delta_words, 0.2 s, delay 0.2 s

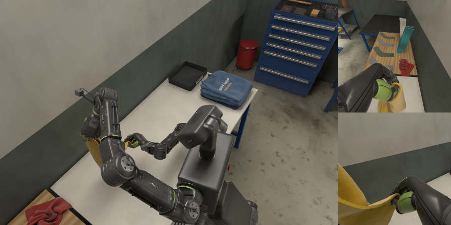R -297 1045 759, -87 49 1, -18 -35 92, 0, tips 15 43 122, 21 57 124, 4 56 124, -13 53 122, -28 55 109. L -408 768 630, -50 79 36, 26 -26 93, 0, tips 15 -43 122, 21 -57 125, 4 -56 124, -13 -53 121, -28 -55 109. Base. Camera 1294, -4 73 69, 100 6 0

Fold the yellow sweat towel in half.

R right 21 up 26 away 24 tipaway 8 ccw 5 tipright 9t501507497i500494498m500499499r500501500l500501500 L left 7 down 17 near 27 tipaway 2 ccw 5 tipright 7 open 1t502490496i499508497m500502499r500500500l500500500 B500500500
